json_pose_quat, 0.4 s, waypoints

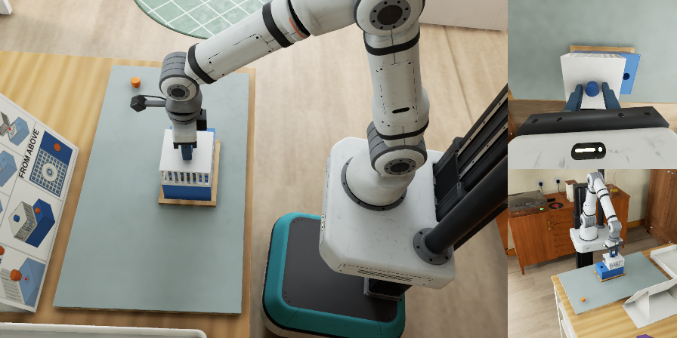R 511 59 972, 0 0 -100, 24 -97 0, 36. Base. Camera 339 610 1816, 2 -53 -85, -99 -15 7
{"arm": {"position": [0.511, 0.059, 0.972], "rotation": [0.002, -0.993, -0.122, -0.001], "gripper": 0.036}, "base": [0.000, 0.000, 0.000]}

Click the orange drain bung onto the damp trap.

{"arm": {"position": [0.512, 0.057, 0.989], "rotation": [0.003, -0.992, -0.124, 0.000], "gripper": 0.047}}
